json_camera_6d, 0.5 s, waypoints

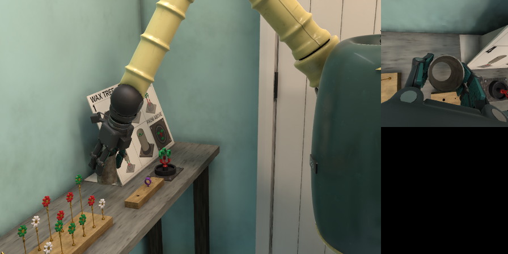R -248 105 1344, -34 77 54, 63 -24 74, 58. Camera 608, -2 -95 -30
{"arm": {"position": [-0.248, 0.105, 1.344], "rotation": [-0.700, -0.595, 0.394, 0.625, -0.245, 0.741], "gripper": 0.058}}

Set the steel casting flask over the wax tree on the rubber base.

{"arm": {"position": [-0.154, 0.029, 1.439], "rotation": [-0.315, -0.666, 0.677, 0.946, -0.159, 0.283], "gripper": 0.049}}
